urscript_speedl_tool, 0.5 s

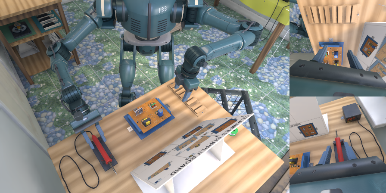R -172 746 338, 44 65 -62, -81 0 -58, 42. L 169 702 555, -9 100 0, 37 3 -93, 64. Base. Camera 852, 1 80 60, 100 -1 0

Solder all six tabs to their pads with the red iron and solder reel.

speedl(in_tool([-0.008, 0.001, 0.006, 0.00, 0.00, 0.00]), a=5) # right
rq_move(158) # right
speedl(in_tool([0.074, 0.026, 0.002, 0.02, -0.03, -0.72]), a=5) # left
rq_move(107) # left
set_base([0.000, 0.000, 0.000])
